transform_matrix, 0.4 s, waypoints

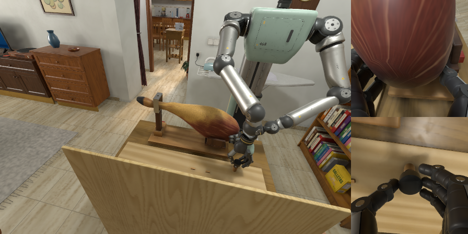R 596 -94 82, 0 -1 -100, -23 97 -1, 33, tips 0 -25 145, 23 23 147, 0 26 147, -23 23 146. L 442 -137 113, 24 -92 -31, -93 -13 -33, 84, tips 0 52 144, 23 -61 147, 0 -49 147, -23 -28 146. Base. Camera 1204 -298 746, -79 -18 -59, -25 97 4
right matrix: -0.974 -0.226 0.005 0.596 -0.226 0.974 -0.008 -0.094 -0.003 -0.009 -1.000 0.082; gripper: 0.033; thumb: 0.000 -0.025 0.145; index: 0.023 0.023 0.147; middle: 0.000 0.026 0.147; ring: -0.023 0.023 0.146
left matrix: -0.264 -0.934 0.242 0.442 -0.372 -0.133 -0.919 -0.137 0.890 -0.333 -0.312 0.113; gripper: 0.084; thumb: 0.000 0.052 0.144; index: 0.023 -0.061 0.147; middle: 0.000 -0.049 0.147; ring: -0.023 -0.028 0.146
base: 0.000 0.000 0.000

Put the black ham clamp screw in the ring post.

right matrix: -0.974 -0.227 0.005 0.596 -0.227 0.974 -0.008 -0.094 -0.003 -0.009 -1.000 0.086; gripper: 0.015; thumb: 0.000 -0.003 0.137; index: 0.023 0.010 0.143; middle: 0.000 0.006 0.141; ring: -0.023 0.010 0.143
left matrix: -0.264 -0.933 0.244 0.442 -0.371 -0.135 -0.919 -0.138 0.890 -0.333 -0.311 0.115; gripper: 0.069; thumb: 0.000 0.041 0.144; index: 0.023 -0.056 0.148; middle: 0.000 -0.044 0.147; ring: -0.023 -0.027 0.146
